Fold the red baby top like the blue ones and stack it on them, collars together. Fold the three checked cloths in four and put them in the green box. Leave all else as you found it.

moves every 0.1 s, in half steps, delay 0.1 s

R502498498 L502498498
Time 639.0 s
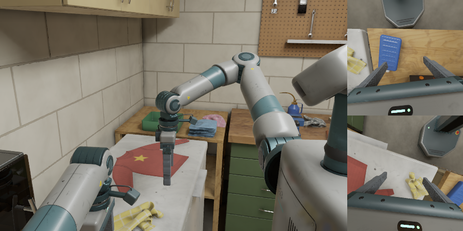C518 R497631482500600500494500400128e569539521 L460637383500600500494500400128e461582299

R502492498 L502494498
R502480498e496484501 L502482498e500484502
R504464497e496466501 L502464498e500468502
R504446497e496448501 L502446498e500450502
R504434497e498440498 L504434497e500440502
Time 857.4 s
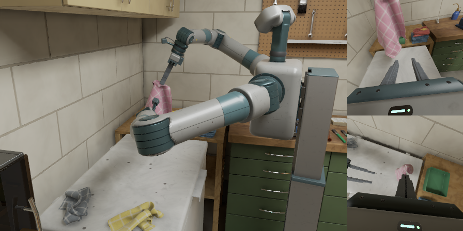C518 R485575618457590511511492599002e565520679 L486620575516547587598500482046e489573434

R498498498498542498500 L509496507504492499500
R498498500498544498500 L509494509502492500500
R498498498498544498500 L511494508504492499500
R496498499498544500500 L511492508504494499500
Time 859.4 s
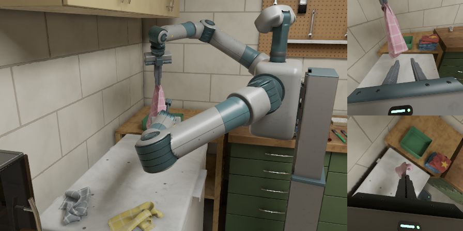C518 R480575616498593538598494520002e545509649 L492617582498538592600500502040e491586436

hold
R504498499500506500500
hold
hold
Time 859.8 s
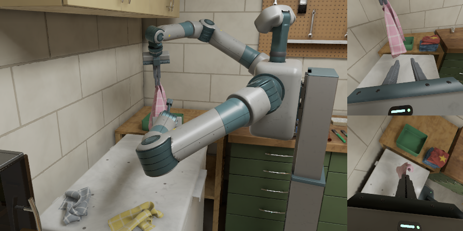C518 R480575616502593537599494510002e544508647 L493617583497537593600500504040e491589436

R502498502
hold
hold
L505498503
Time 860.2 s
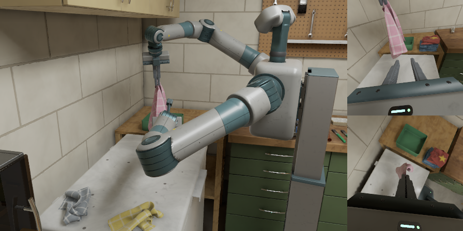C518 R480575616502593537599494510002e544508646 L493617583497537593600500504040e491589436

R504498501 L507498505
hold
R505498503
L504498501
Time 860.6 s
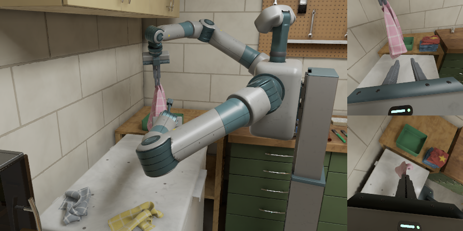C518 R480575616502593537599494510002e544508646 L493617583497537593600500504040e491589436

hold
hold
hold
hold
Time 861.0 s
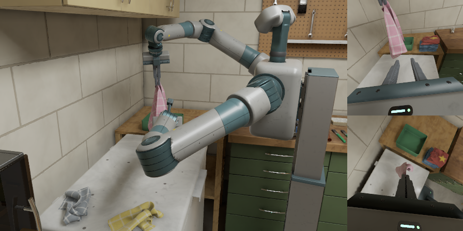C518 R480575617502593537599494510002e544508646 L493617584497537593600500504040e491589437

hold
hold
hold
hold
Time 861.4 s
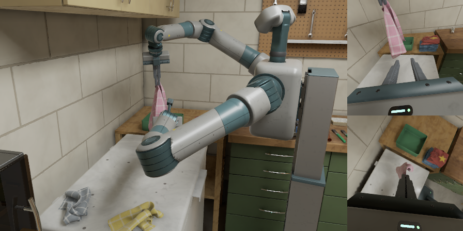C518 R480575617502593537599494510002e544508646 L493617584497537593600500504040e491589437

hold
hold
hold
hold
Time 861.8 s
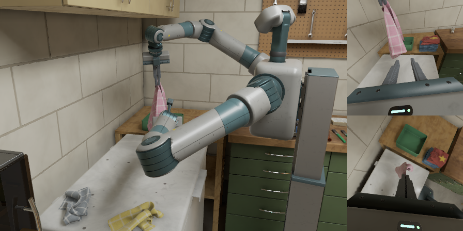C518 R480575617502593537599494510002e544508646 L493617584497537593600500504040e491589437

hold
hold
hold
hold
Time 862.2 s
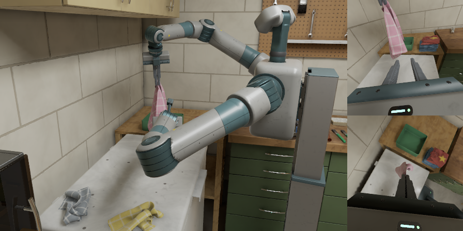C518 R480575617502593537599494510002e544508646 L493617583497537593600500504040e491589437

L492498503500506500500
L483498505502510500500
L479496505504514499500
L483496505504512499500
L481494505504510499500
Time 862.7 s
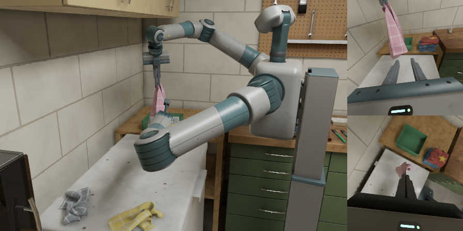C518 R480575617502593537599494510002e544508646 L491617584501537593600499499040e489584437

L483494511504508499500e470418527
L486494514504508499500e462392540
L485496508502508500500e460372553
L479498505502512500500e462350567
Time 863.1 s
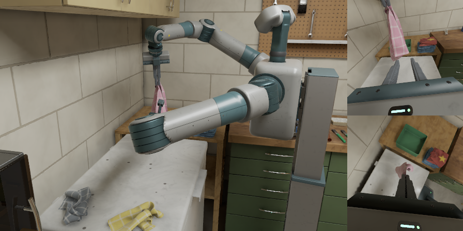C518 R480575616502593537599494510002e544508646 L488617585507534594600499493040e485572440

L470496503504516499500e464338593
L464496504504522499500e468360606
L461496508504526499503e474398605
L462496514506532499500e476444603
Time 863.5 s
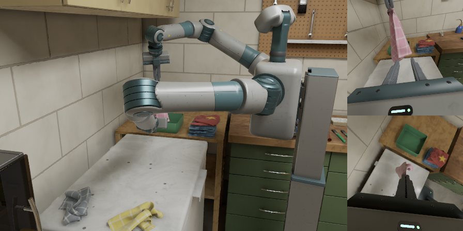C518 R480575617502593537599494510002e544508646 L483616586515531594599499485040e479547453

L465498520508536497500e475482599
L469498523510538496500e476510591
L475500524510540496500e476534589
L484498527510538496500
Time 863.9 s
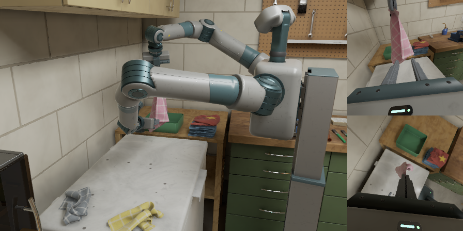C518 R480575617502593537599494510002e544508646 L475616589534526590594498466043e475541468

L490498528510538498500
L496498529512536498500
L503498530510530496500
L511500533508522497500
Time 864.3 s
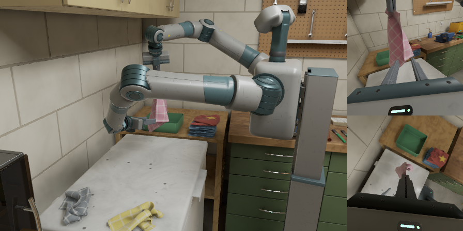C518 R480575617502593537599494510002e544508646 L473616593554520582584500445043e472547483

L520502535504512497500
L531504540504508497500
L539506542504506497500
L543506544504506497500
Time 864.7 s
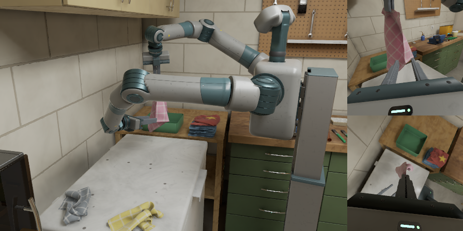C518 R480575617502593537599494510002e544508646 L475616599563517576577500436043e471551493

L543506540
L537506531502504500500
L527504520
L516500510
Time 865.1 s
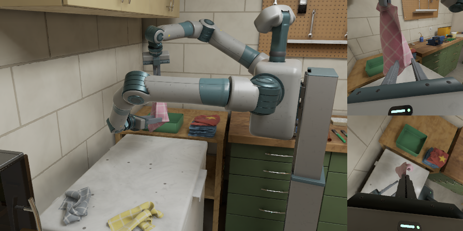C518 R480575617502593537599494510002e544508646 L481618606565515574575500434043e471554498

hold
L504498501
hold
hold
L502498500500500500487
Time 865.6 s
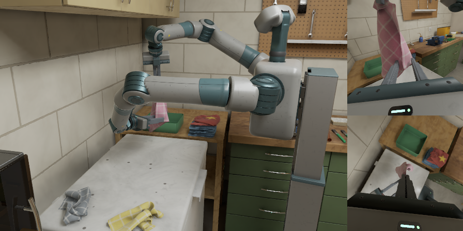C518 R480575617502593537599494510002e544508646 L483618607566514574575500433043e472554499

hold
hold
hold
L504498499500500500485
hold
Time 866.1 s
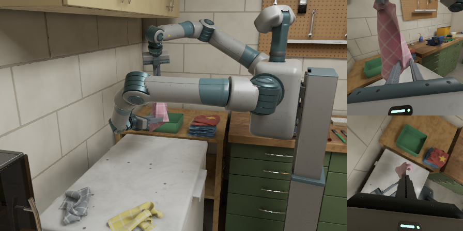C518 R480575617502593537599494510002e544508646 L483618607566514574575500433030e472554499

hold
hold
hold
hold
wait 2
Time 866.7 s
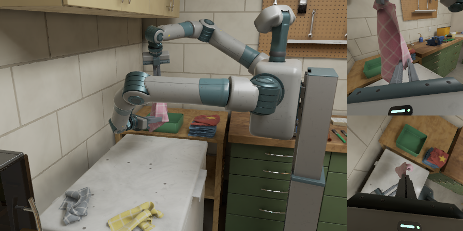C518 R480575617502593537599494510002e544508646 L483618607566514574575500433015e472554499

L502498502
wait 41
L502498500500500500492
L502498500500500500492
L504498499500500500494
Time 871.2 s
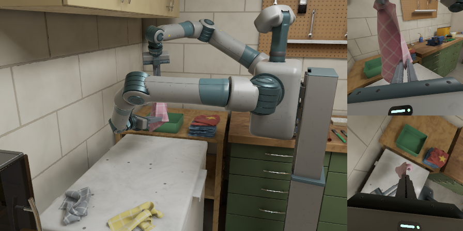C518 R480575617502593537599494510002e544508646 L483618607566514574575500433004e472554499

L504498499
hold
hold
hold
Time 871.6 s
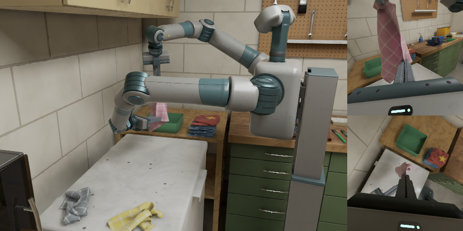C518 R480575617502593537599494510002e544508646 L483618607566514574575500433002e472554499

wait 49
L502498500
hold
hold
L502498500498494500500
R504498501498502502500 L502498500498490502500
R506498501 L502498500496482503500
R507498503496504503500 L504496497496476503500
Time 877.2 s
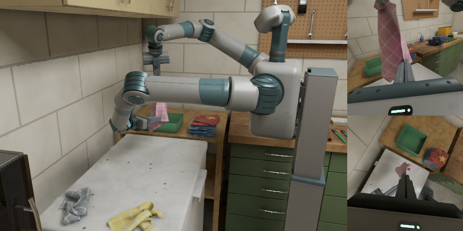C518 R480575617502593537599494510002e544508647 L483618607564515575576500435002e471554498

R507500503494504503500 L504496497496470501500
R507502505494504503500 L501498496496468501500
R507504505494504503500 L501498496494466501500
R507504505494504503500 L501496494494466503500
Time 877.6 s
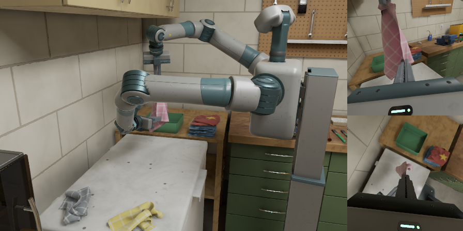C518 R481575617501594535600496508002e546508649 L483618606551517584585499448002e471551488

R505504505493504505500 L501496492494464503500
R505504505493504505500 L500496490494464503500
R505504505495504505500 L502498489494464503500
R505504505494504503500e506504511 L502498489494466503500
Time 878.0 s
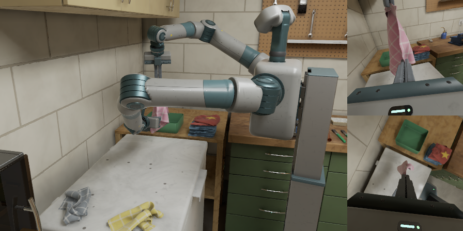C518 R481576618500595531600498506002e547509652 L482618605533520592594499467002e472553476

R505506505494502503500 L502498489494470501500
R503504506494502503500 L501498492496472501500
R503504506496502503500 L503496493496476501500
R503504506496504503500 L505498495498478500500
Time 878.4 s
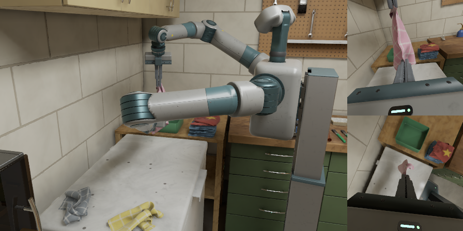C518 R482577619499596528600500504002e549509654 L482617604515524596599499485002e475566462

R503504504 L503496491498480502500
R503504504496502503500 L500498490498480502500
R503504506494504503500 L494494489494484503500
R503506506489508506500 L492494487485492506500
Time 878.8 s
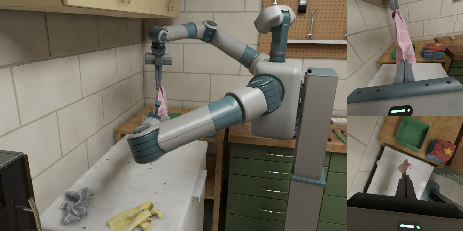C518 R482578619498596527600501502002e549509655 L483618602503526597600500497002e483591453

R503510508485512508500 L488492486475502508500
R501514508483514509500 L483490480469508511500
R499516508481514509500 L476488475467510511500
R495518509481516509500 L469486470467510511500
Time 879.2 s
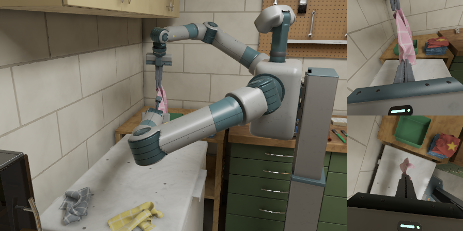C518 R481580620496598520600505497002e551511660 L480617600500537593600504499002e482586452

R495518507481516509500 L465484469467510509500
R493522507481516509500 L463484469467512509500
R493524507481514509500 L461484470465512510500
R491526509481514509500 L459484472465512510500
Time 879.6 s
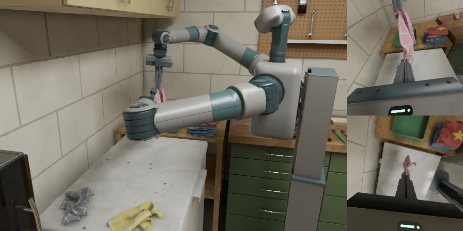C518 R480583621492599510599509487002e554515666 L474615595502553585599509492002e478568453

R489524508481514511500 L460484476465510512500
R487526508480514511500 L460486480467510511500
R485528506480514511500 L461486482468510513500
R483532509480512511500 L459486484468508513500
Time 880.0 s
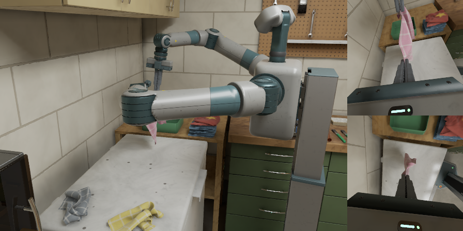C518 R478588623487599500597513477002e557520672 L467613590504569572598513483002e477559457

R479538507482512513500 L455486487468508515500
R473540508482512513500 L454486489468508515500
R467544509480512513500 L452484489468508515500
R463546510480510513500 L450484490466508515500
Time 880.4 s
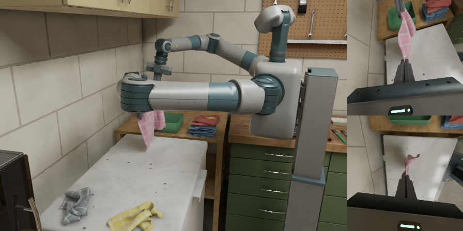C518 R474594624480597490594516469002e559527678 L459611588501581559595516475002e475551465

R461548510480510513500 L450484492468506515500
R463546508482510513500 L452484493470506515500
R466540505486510512500 L458488492474506512500
R472530502487508510500 L467488495480504511500
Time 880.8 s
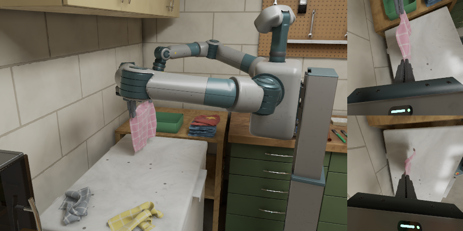C518 R467603626472594480590519461002e560536682 L450608586497590543593519468002e474544475

R480520501 L477492496487502508500
R490510502 L488494498493502505500
hold
hold
